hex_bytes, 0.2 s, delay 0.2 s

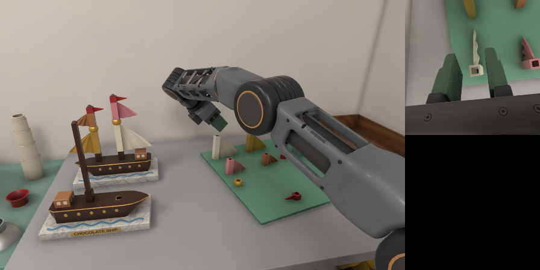R 50 322 799, 63 73 28, 39 1 -92, 31. Base. Camera 1240, 0 41 91, 100 0 0

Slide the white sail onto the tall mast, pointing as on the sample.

77A7EF8907E47FC80EAAC800800800
